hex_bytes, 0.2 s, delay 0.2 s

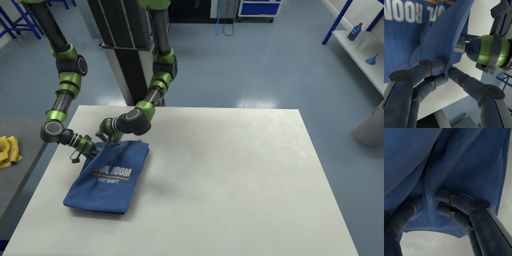R -451 816 405, 17 99 -2, -98 17 11, 20, tips 0 -47 146, 12 -9 141, -12 -10 141. L -363 680 417, -49 87 5, -86 -50 9, 0, tips 0 8 144, 12 -11 145, -12 -6 146. Base. Camera 1677, 0 81 58, 100 0 0

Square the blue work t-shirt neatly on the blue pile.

8017FD751844800800D75800800800800800800800800800800800800800800800FFF800800800800800800800800800800800800
